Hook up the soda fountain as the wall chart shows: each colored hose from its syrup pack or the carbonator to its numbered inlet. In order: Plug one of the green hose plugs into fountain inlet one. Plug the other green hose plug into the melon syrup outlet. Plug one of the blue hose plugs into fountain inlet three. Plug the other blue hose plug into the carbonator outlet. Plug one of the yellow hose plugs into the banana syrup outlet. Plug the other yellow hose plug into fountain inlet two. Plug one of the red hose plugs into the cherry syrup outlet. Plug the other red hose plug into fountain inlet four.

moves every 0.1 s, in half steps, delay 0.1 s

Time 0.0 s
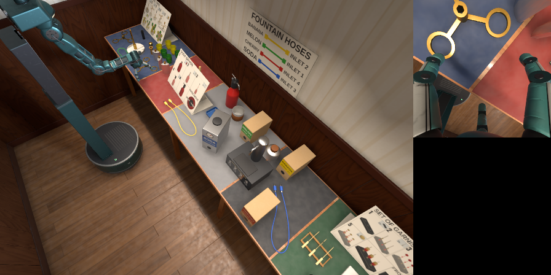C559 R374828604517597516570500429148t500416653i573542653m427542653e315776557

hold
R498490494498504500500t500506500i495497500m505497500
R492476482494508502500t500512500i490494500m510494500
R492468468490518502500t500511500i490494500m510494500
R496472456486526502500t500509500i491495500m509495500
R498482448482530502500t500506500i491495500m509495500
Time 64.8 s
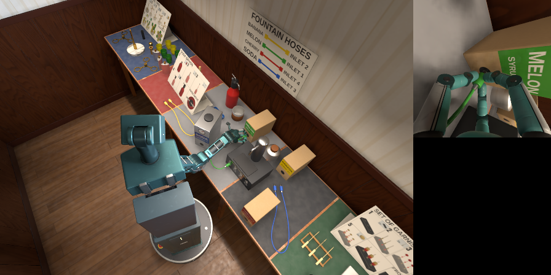C559 R573830450578552534562439451013t500483651i509505649m485509651e488791380

Rt499516492i494495497m517483488
Rt499516492i495495497m516483488
R504500502504500502500t499513493i496496497m514484490
R506500502512500508500t499513494i497497498m513485491
R510500500520500512500t499512494i498497498m513485491
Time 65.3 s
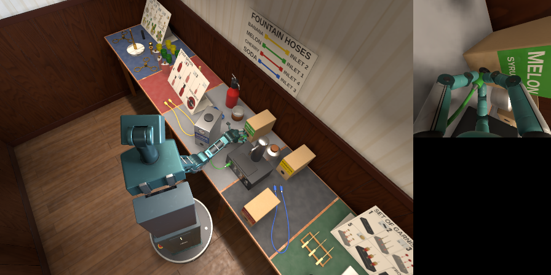C559 R573830451578553535563440450013t500483651i508505649m485509651e489791380

R512502502524500514500t499513493i498497498m513485490
R514502504524500514500t499513493i499498499m513485491
R516502504524500514500t499515492i497497499m515483489
R512502504t499516491i496496497m517483487
R508502506498500498500t499516491i495496497m517482487
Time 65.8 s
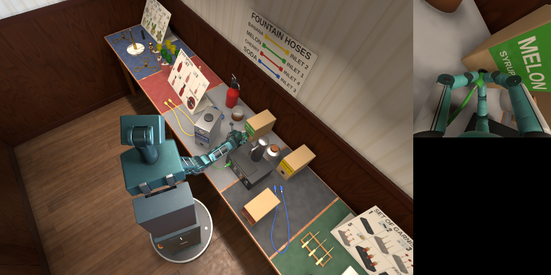C559 R575830451571554545569460440013t500484651i509505648m485509651e492790377

R508502508484500490500t499516492i495496497m516483488
R506502508478500486500t499518490i493495496m519481485
R506502508480500486500t499518490i493494496m520481485
Rt499518490i493494496m519481485
Rt499518491i493494496m519481486
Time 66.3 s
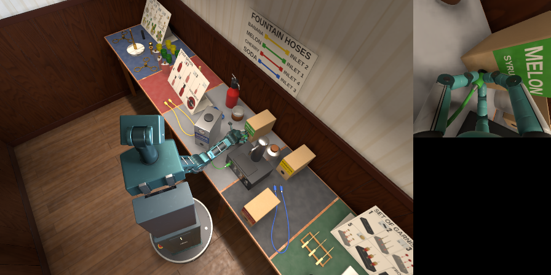C559 R575830451576553538565446446012t500484650i509505648m485509650e491790379

Rt499518490i493494495m519481485
Rt499517491i493495496m518481486
R506502504t499517491i494495496m517481487
R504500502498500498500t499518490i493495496m519481485
Rt499510495i496497498m511490493
R504500502t500501500i499500500m501499500
R500498500t500499500i501501500m499500500
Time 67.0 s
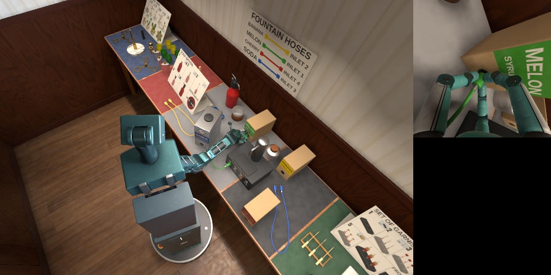C559 R575830451576553538564445447013t500484651i509505648m485509650e491790379

R496496498t500499500i502501500m499500500
R484490490498500496500t500499499i503502500m499501499
R462482476498500488500
R456478472500500484500
R470486482500498490500t500499500i504502501m500500501
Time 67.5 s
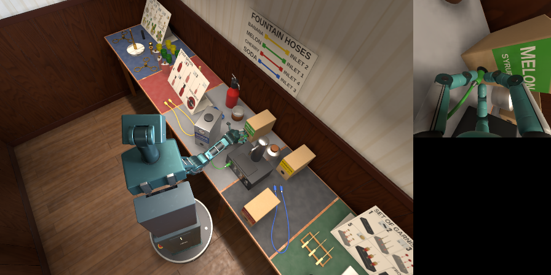C559 R571827449578550537562442447018t500481651i511506648m483510650e486794376

R490494494500500496500t500497501i506503502m499501501
Rt500497502i507504503m498501502
Rt500497502
Ri504502502m498501501
hold
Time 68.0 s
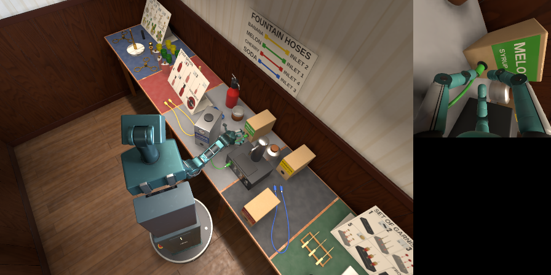C559 R568826447580547538560440447027t500478652i518510651m481511652e482797374

hold
R512514506502498498500
R524528512502498496500
R524528512
R518516512t500501500
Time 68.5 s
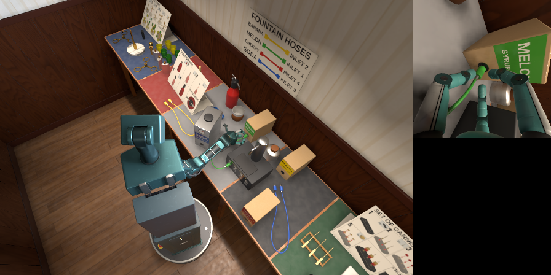C559 R570828448581545539559439447029t500477653i520511652m480512652e483796374

R512504508t500504498i496498498m505497498
R506500504t500501500i499500500m501499500
hold
R502500502
Rt500502500i499500500m501499500
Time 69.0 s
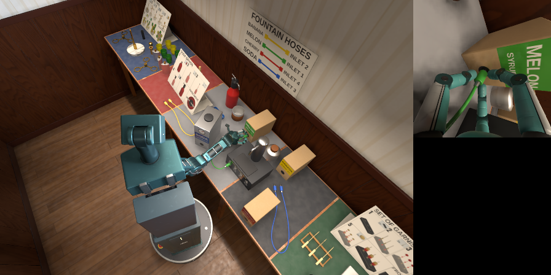C559 R573830450581545539559439447026t500479652i519511652m482511652e486794376

Rt500503499i497498499m504498499
Rt500514494i483490492m517490491
Rt500502501i498499501m502499501
Rt500509497i492495496m510494495
Rt500518490i485492489m522487485
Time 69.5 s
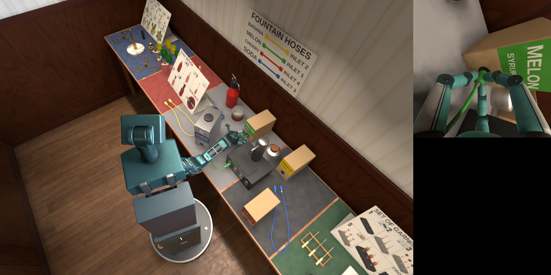C559 R573830450581545539559439447015t500482652i510506649m485509651e486794376

Rt500519489i483490487m523487484
Rt500524485i479488484m529483478
Rt500521487i482490487m526485481
hold
Rt500521487
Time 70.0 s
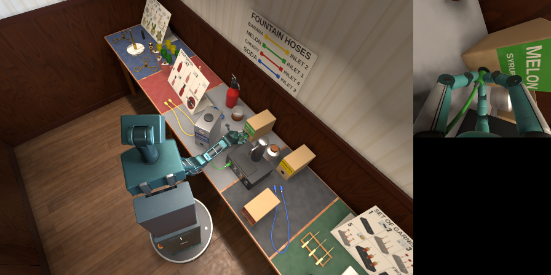C559 R573830450581544539559439447012t500483651i509505648m486508651e486794376

Rm526484481
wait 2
R500502500502502498500
R502502502506504498500t500525485i479488483m530482476
R506502504514504504500t500528482i475486479m533480472
R512504506520502510500t500530479i472484475m536479467
R518504506522500514500i473484476m535479468
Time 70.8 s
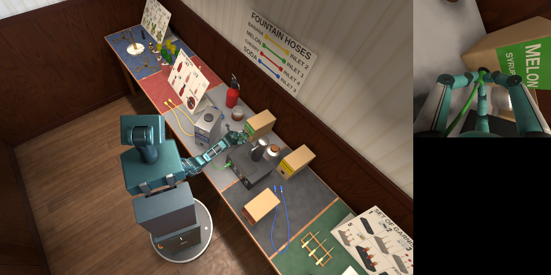C559 R573830450582542539558442443012t500483651i509505648m486508651e485794376

R520504508520500514500
R520506512504500504500m535479469
R520506514488500492500
R520506516480500488500t500530480i472484475
R516506514480500488500
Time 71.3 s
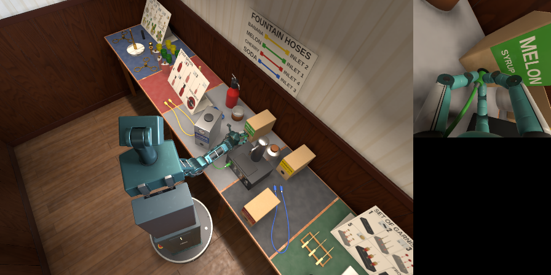C559 R574830451580542543560449439011t500484650i508505647m486508650e487793376

R510504508486500492500
R506502506
hold
hold
R504500502500500502500
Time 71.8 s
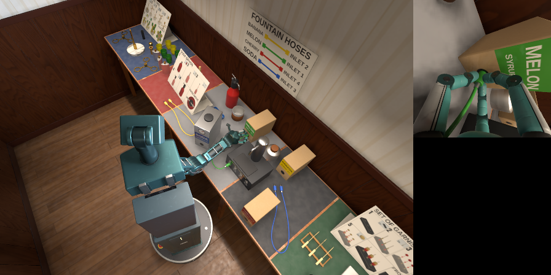C559 R575830451582541539557440444011t500484650i508505647m486508650e487793377

R500500500
R498498498t500528482i474485477m533481472
Ri473485476m534480471
Rt500524486i478487483m529483478
R502500500t500517491i484491489m522487486
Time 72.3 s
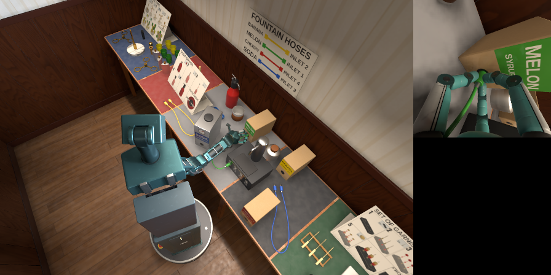C559 R575830451582542539557440444012t500484650i508505647m486508650e486793377

Rt500506497i494497496m508495496
Rt500500499i501500500m501500500
R498500498t500499500m499500500
R490498496t500501499m501500499
R480494490t500501499i501500500m500500499
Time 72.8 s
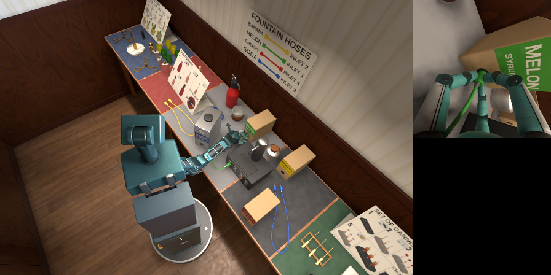C559 R575830451582542539557440444015t500481651i509505648m485509651e486793377

R470488482t500499499i502501500m499501499
R462474476t500498500
R460464476t500497501i506504502m497502501
R474472484t500497502i508504504m497502502
R490490492t500497502i508504504m497502502
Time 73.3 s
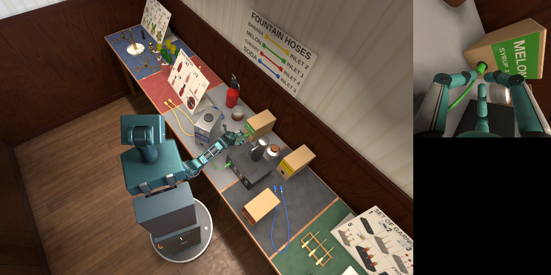C559 R566825446582542539558440444019t500479651i512507648m483510651e479798372

R498500498i505503503
Rt500499500i503502501m498501500
Rt500499500
hold
R500494500
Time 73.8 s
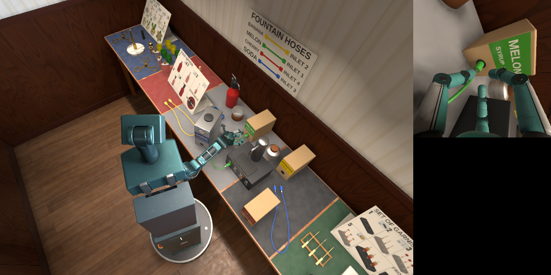C559 R565824445582542539557440444031t500476652i520512652m479512652e478799371

R500472500502502500500
R502444502502502502500i501500500
R502416506506506506500
R502398508510512510500
R500392516514516514500
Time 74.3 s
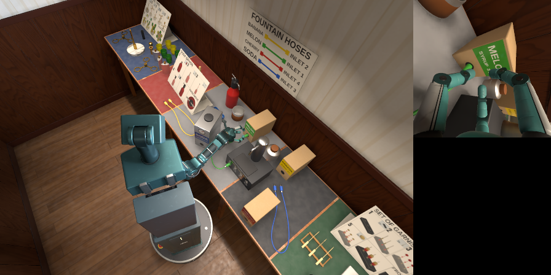C559 R565810446582543538557444440032t500476652i521512652m479512652e480798372

R496392522518520518500
R488394526520524520500
R482396526522526520500
R474396528522524518500
R470396526522524518500t500497500i503502500m497502500
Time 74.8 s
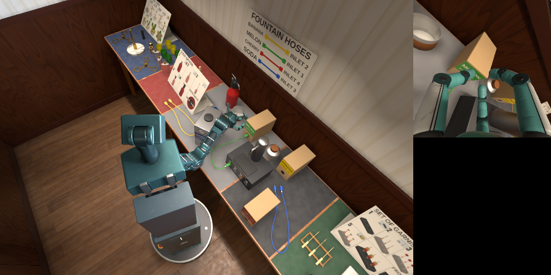C559 R563782452581551530551465421032t500476652i521512652m479512652e488789383

R466396524520524520500t500491500i508504500m492504500
R466398522520524520500t500486500i512507500m488507500
R466398518522522520500t500484500i515508500m485508500
R466400514522522522500t500483500i516509500m484509500
R468404506522524522500t500483500i516509500m484509500
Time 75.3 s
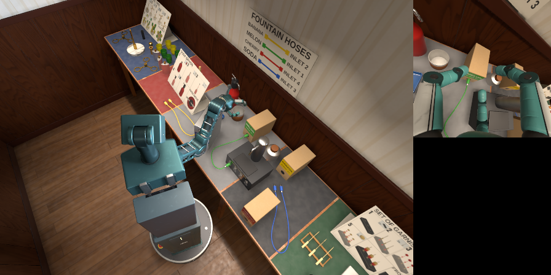C559 R554755457576560524537490407064t500459653i535520652m465520652e493776398

R470410498520522520500t500482500i516509500m484509500
R476426494516518518500t500483500i516509500m484509500
R484444492512512514500t500483500i516509500m484509500
R492470494t500483500i515509500m485509500
R498488498502502502500
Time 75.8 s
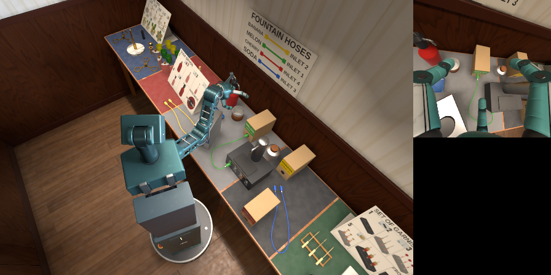C559 R547737457570568522522508403115t500434653i557533653m443533653e496761408

hold
Rt500499500
Rt500501500
B500500501
B496500507
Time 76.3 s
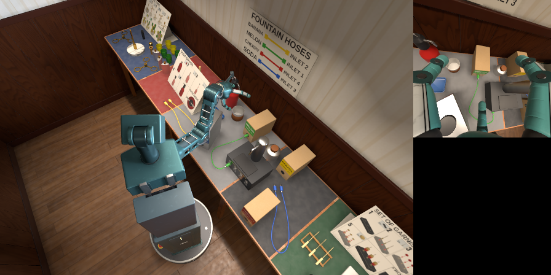C559 R547736457570568522521509403137t500423653i566538653m434538653e497760408

B489500519
R498500498 B481499533
B474499546
B468498556
R500498496 B463498565
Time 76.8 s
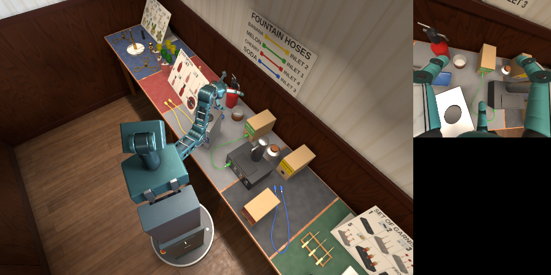C559 R536736458567568529531509405137t500424653i566538653m434538653e492760405

B459497572
R500500500 B457497576
B457497577
R500500500 B458497575
B460497571
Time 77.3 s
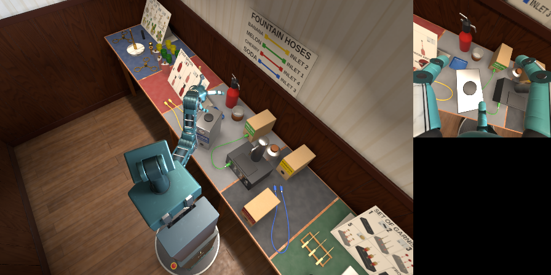C559 R511736455558568544553509416137t500424653i566538653m434538653e480760392

B463497565
B468498556
R502500502 B474498544
B481499532
B489499518
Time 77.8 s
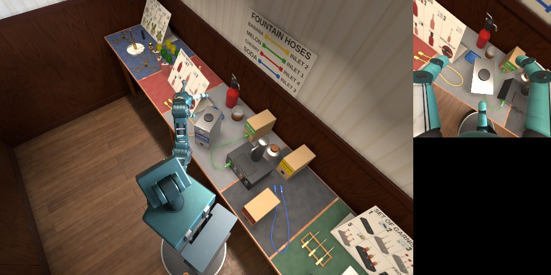C559 R488736447546568557572510431137t500424653i566538653m434538653e473760380

B494499506
R500502504 B487499501
B472499501
B457500499
B449500496
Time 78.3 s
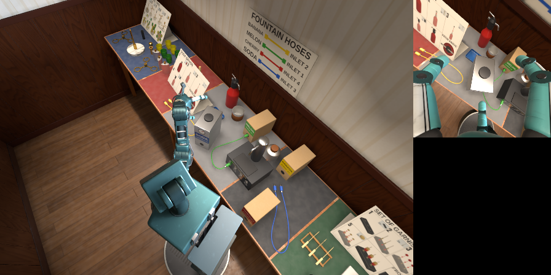C559 R490737443545568558574508433137t500424653i566538653m434538653e477760374

B447500497
B452500499
B464500499
B480500499
B491500495
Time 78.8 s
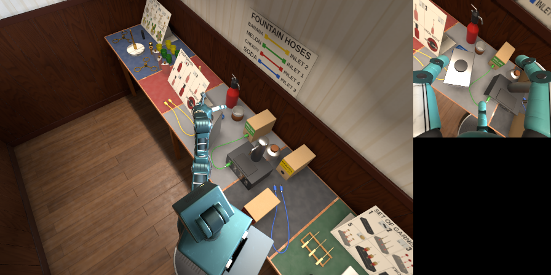C559 R513735427544568558573510433137t500424653i567538653m434538653e497760360

B488500486
B475500472
B461501456
R522494488 B451503441
B442504431
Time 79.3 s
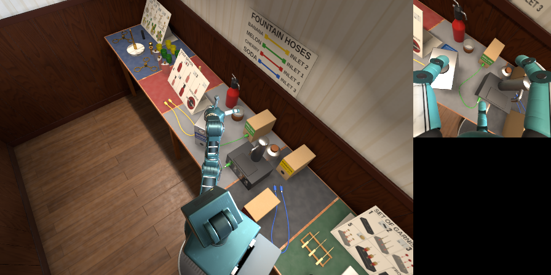C559 R535736421550568553567509426137t500424653i566538653m434538653e512760354

R508498494500500500500 B437504427
B435505426
B437505425
B440505431
B446504440
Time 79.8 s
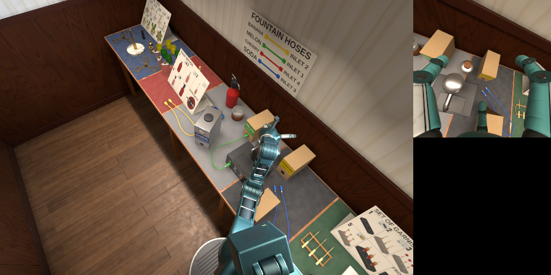C559 R594736390561568540547509412137t500424653i567538653m434538653e558760330

R496500502 B455503450
B467502464
R490500508 B480501479
R488502510
R488502512
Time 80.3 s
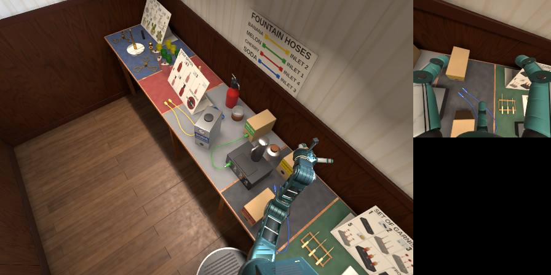C559 R630735360567568529532510406137t500424653i567538653m434538653e583760308

hold
hold
hold
R504498494
hold
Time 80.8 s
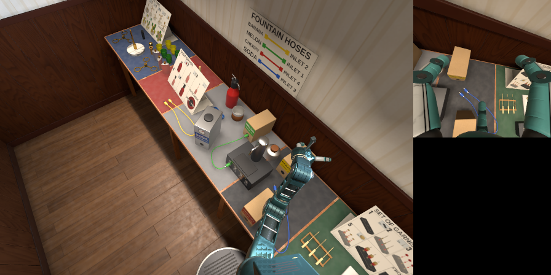C559 R628736361567568529532509406137t500424653i567538653m434538653e583760308

hold
R504524512500502504500t500498500i501501500m499501500
R510548518502502510500m498501500
R516572524502504516500
R516584528504506520500
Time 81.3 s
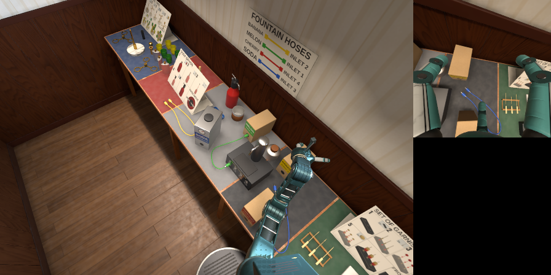C559 R629742364564571529530511405140t500422653i568539653m432539653e583762307

R510592534506508522500
R504594538506508520500
R502592540506508518500
R504590544508506516500
R508586550508506512500
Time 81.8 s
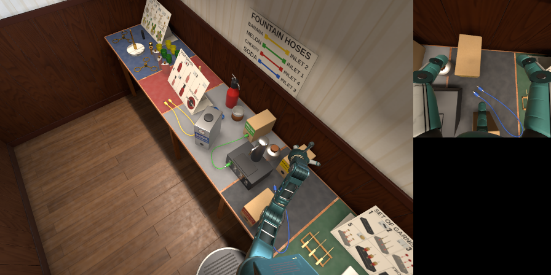C559 R631767374552581528520520404141t500422653i568539653m432540653e581770302

R510584552508506510500
R510582554508506508500
R512582550508504506500
R508570534
R504554518
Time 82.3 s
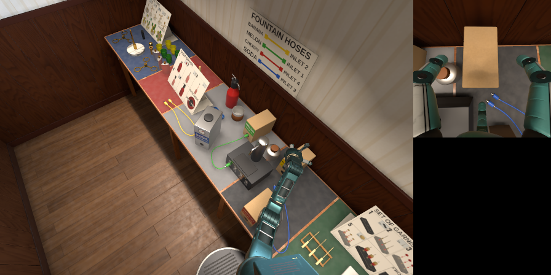C559 R634789387547583530513527405141t500422653i568539653m432540653e579773301

R502530506
R502512502
hold
hold
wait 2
R508526504500502500500
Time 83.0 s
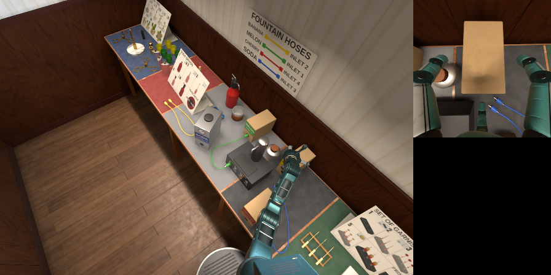C559 R635795388547583531514528405141t500422653i568539653m432540653e578774300

R518554508
R518564510
R512554508
R504538502
R500524498
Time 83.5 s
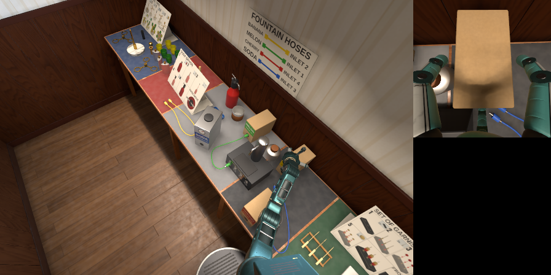C559 R638806390547583530513528405141t500422653i568539653m432540653e579773300

hold
R500502500
hold
Rt500506500i496497500m504497500
Rt500512500i491495500m509495500
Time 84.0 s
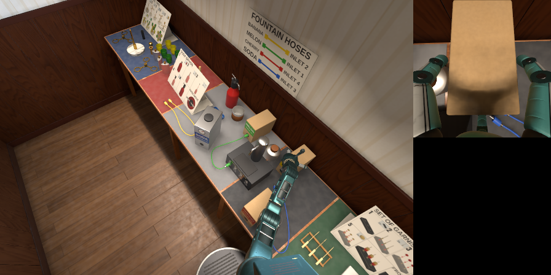C559 R638810390547583530513528405141t500422653i568539653m432540653e579774299

Rt500511500i490494500m510494500
Rt500507500i490494500m509495500
Rt500504500i492495500m509495500
Rt500504500i501501500m499500500
Rt500500501i491495501m508495501
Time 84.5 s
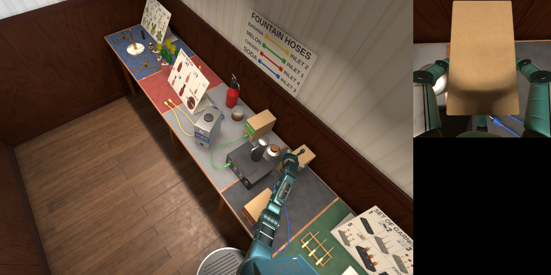C559 R638810390547583530513528405115t500434653i557533652m443533653e579774299

Rt500516501i471483498m529483498
Rt500532498i452472490m547473490
Rt500537495i448470485m551471486
Rm549472486
R500500504502500500500
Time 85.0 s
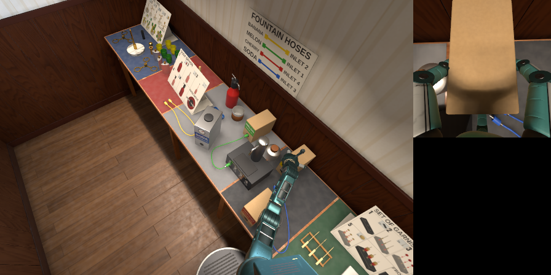C559 R638810390546583530512528405109t500437653i555532653m446531653e579774299

hold
Ri449470485
hold
Rt500535496i450470486m547473487
hold
R502494504t500534496i451471487m546474488
R502486504504498496500
R504476506t500533496i452471487
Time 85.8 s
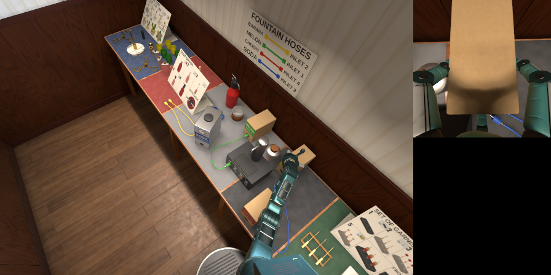C559 R638810390546584530512527404109t500437653i555532653m447531653e579774300

R504466506i452471487
R504462502506494496500i452471487
R508460498508486494500
R512460490508476494500
R516460480508464494500t500532497i453473488m544475488
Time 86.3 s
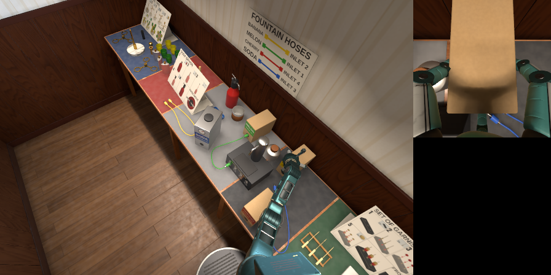C559 R638809389543585531517526405108t500437653i555532653m448530653e580774299

R518460474508458492500t500531497i454473489m543475489
R518462474510454492500i454474489m541476489
R514446470510458494500t500529498i455474490m540477490
R512446470510464494500i456475490m539477491
R512448472512468494500
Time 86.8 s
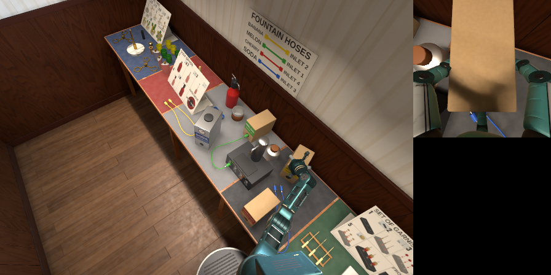C559 R642808383529586542547526415107t500437653i555532653m449529653e589773294

R512454472514472494500
R510452474514478494500
R508452478514482494500t500530497i455474489m540477490
R506458484514488494500
R502470490
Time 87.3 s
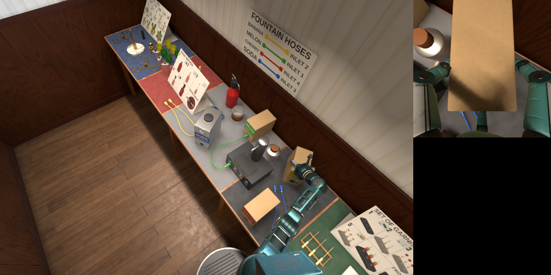C559 R645808378519586547563526427107t500437653i555532653m449529653e596769291

R498478494
R498484496
R502500502t500515500i476486498m521488498
R504498502t500501500i500500501m500500501
Rt500499500i501500500m499500500
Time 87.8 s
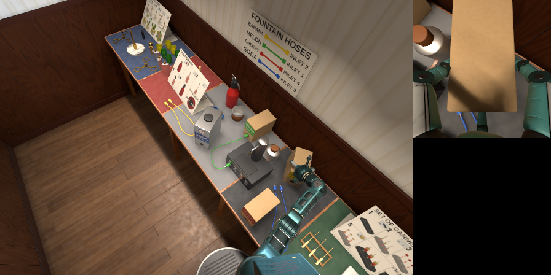C559 R645809378521584550564527428108t500436653i555532653m449530653e596768291

Rt500499500i501501500m499500500
Rt500499500i501501500m502499500
Rt500498500i502501500m502499501
Rt500492500i508505500m495503501
Rt500486498i513507499m489506500
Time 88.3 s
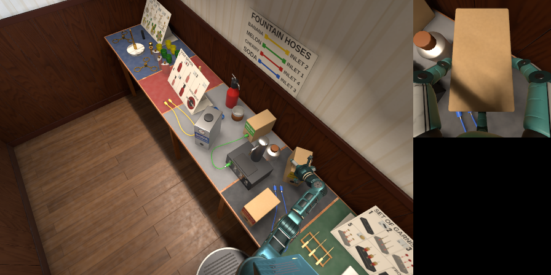C559 R646807378522582553564529429119t500432653i559534654m441534653e596769290

Rt500489499i510506499m488507499
R496512496t500495499i504502499m494504499
Ri499500500m499500500
Rt500501500
hold
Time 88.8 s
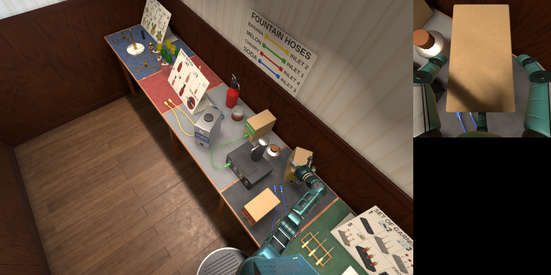C559 R646808378521582553564529429143t500420652i569540653m431540652e596769290

hold
hold
R498482496498500500500
R496460492
R494438488498500498500
R492432484
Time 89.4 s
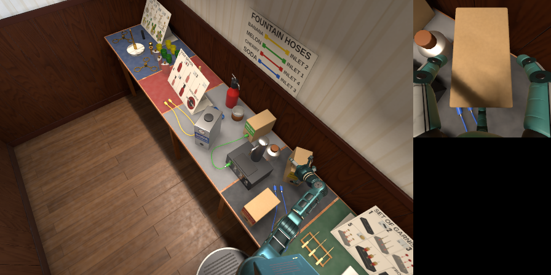C559 R645805377521583552564529429142t500421652i568539653m431540653e596770290

R494452488
R498480494
hold
hold
hold
